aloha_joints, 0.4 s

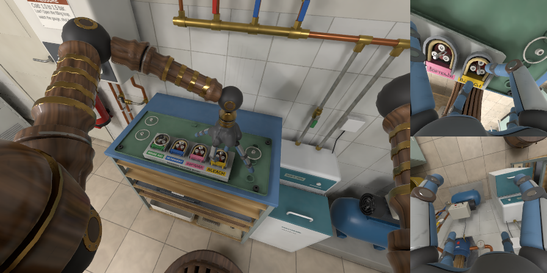R joints 1 96 83 95 -96 -96 -130, 516 -706 259, 0 0 -100, 84 54 0, 195, tips 0 -110 179, 109 0 179, 0 109 179, -109 0 179. L joints 35 104 -110 119 -84 68 57, 557 96 91, -5 2 -100, 92 -38 -5, 48, tips 0 34 179, 146 0 157, -1 -33 179, -146 0 158. Torso joints 346. Base. Camera 113 24 709, 63 21 -75, 32 -95 0
[0.610, 1.817, -1.912, 2.069, -1.459, 1.180, 0.994, 0.25, 0.000, 0.034, 0.179, 0.146, 0.000, 0.157, -0.001, -0.033, 0.179, -0.146, 0.000, 0.158, 0.026, 1.671, 1.447, 1.666, -1.680, -1.684, -2.276, 1.00, 0.000, -0.110, 0.179, 0.109, 0.000, 0.179, 0.000, 0.109, 0.179, -0.109, 0.000, 0.179, 0.346, 0.000, 0.000, 0.000]

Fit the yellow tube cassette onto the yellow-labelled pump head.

[0.595, 1.796, -1.941, 2.055, -1.484, 1.172, 1.002, 0.25, 0.000, 0.035, 0.179, 0.146, 0.000, 0.158, -0.001, -0.034, 0.179, -0.146, 0.000, 0.158, 0.025, 1.670, 1.448, 1.664, -1.679, -1.684, -2.274, 1.00, 0.000, -0.110, 0.179, 0.109, 0.000, 0.179, 0.000, 0.109, 0.179, -0.109, 0.000, 0.179, 0.346, 0.000, 0.000, 0.000]
